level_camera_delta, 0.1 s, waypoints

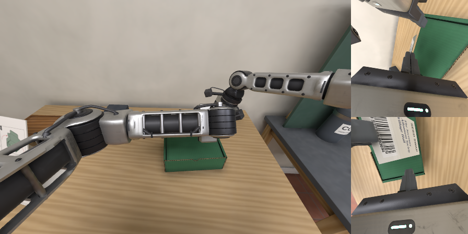R 164 381 416, -26 97 -1, -5 -1 100, 0. L 88 328 375, -5 67 74, 3 75 -66, 0. Base. Camera 524, 0 62 78, 100 0 0

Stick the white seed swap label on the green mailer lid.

R500500500500500500501 L506501498500501500501 B500500500
